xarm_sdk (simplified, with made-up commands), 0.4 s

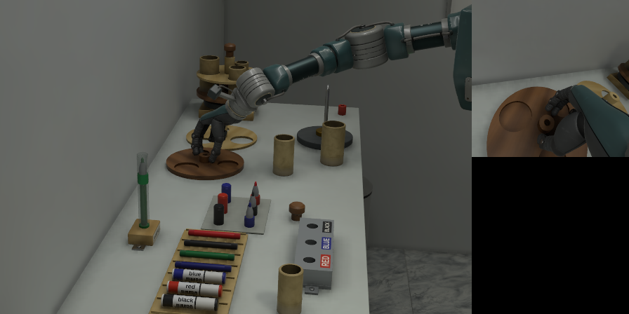R 670 200 29, 10 25 -96, 92 -38 0, 41, tips 15 19 125, 24 75 125, 6 75 125, -10 40 66, -22 39 59. Base. Camera -294 1729 723, 46 -81 -36, -86 -50 2
arm.set_servo_cartesian([670.2, 199.7, 29.4, -180.0, -15.7, 67.5])
arm.set_gripper_position(365)
arm.move_thumb(15.0, 18.6, 124.6)
arm.move_index(23.5, 75.0, 125.1)
arm.move_middle(6.3, 74.7, 125.5)
arm.move_ring(-9.7, 40.0, 65.6)
arm.move_little(-21.5, 38.9, 59.1)
base.move(0.0, 0.0, 0.0)

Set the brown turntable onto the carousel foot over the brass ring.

arm.set_servo_cartesian([670.3, 199.9, 29.7, -180.0, -15.7, 67.5])
arm.set_gripper_position(251)
arm.move_thumb(15.0, 26.0, 124.6)
arm.move_index(23.5, 69.0, 126.1)
arm.move_middle(6.3, 67.0, 125.5)
arm.move_ring(-9.8, 40.0, 65.4)
arm.move_little(-21.0, 39.2, 58.9)
